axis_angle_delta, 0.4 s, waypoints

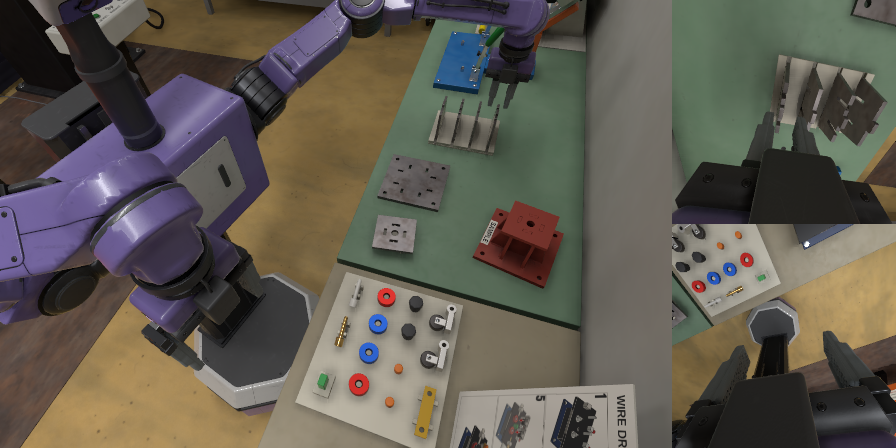R 389 -169 333, 0 0 -100, 0 -100 0, 94. L 470 656 120, 0 0 -100, -97 -24 0, 26. Base. Camera 626 -225 767, -37 45 -81, 83 55 -7

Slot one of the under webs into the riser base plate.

right position: 0.0 0.0 0.0
left position: 0.5 -0.3 -3.8; rotation: 0.01 0.06 -1.00 0.5
